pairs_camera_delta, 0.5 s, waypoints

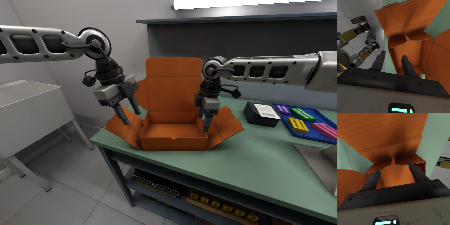R 141 35 463, 0 82 57, -2 57 -82, 79. L -124 11 377, 22 80 56, 44 -59 68, 45. Base. Head 0 34. Camera 1239, 0 -82 -57

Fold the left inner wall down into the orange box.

R: position x=+0 y=+4 z=+3 rotation rx=-0.4 ry=+0.0 rz=+0.0 | L: position x=-82 y=-18 z=+28 rotation rx=+9.8 ry=+31.4 rz=+15.7 grip=+3 | base forward=+0 left=+0 turn_left=+0.0 | head pan=+0.1 tilt=-0.1
